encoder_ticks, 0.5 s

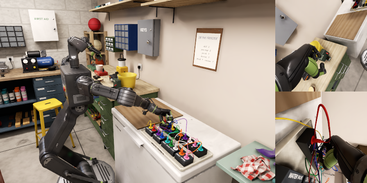R joints 93 67 -122 106 15 -73 51, 504 -495 69, 5 -79 -61, 100 2 5, 1, tips 17 34 107, 18 56 109, 6 44 65, -10 42 58, -21 41 52. L joints 115 93 -62 112 114 -101 0, 295 397 373, 0 2 -100, -87 49 1, 11, tips 18 -28 106, 17 -66 108, 6 -43 74, -10 -40 66, -21 -39 59. Torso joints 429. Base. Camera -190 -1291 686, 46 82 -34, 87 -49 0
3109,2810,665,3253,2222,1215,2624,1,17,34,107,18,56,109,6,44,65,-10,42,58,-21,41,52,3357,3105,1338,3324,3341,893,2045,11,18,-28,106,17,-66,108,6,-43,74,-10,-40,66,-21,-39,59,429,0,0,2048

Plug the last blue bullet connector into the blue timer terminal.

3103,2812,667,3285,2215,1185,2634,0,17,38,105,19,51,106,6,44,66,-11,42,57,-22,42,52,3357,3105,1338,3324,3341,893,2045,12,17,-28,106,17,-66,108,6,-43,75,-10,-40,66,-22,-39,59,429,0,0,2048
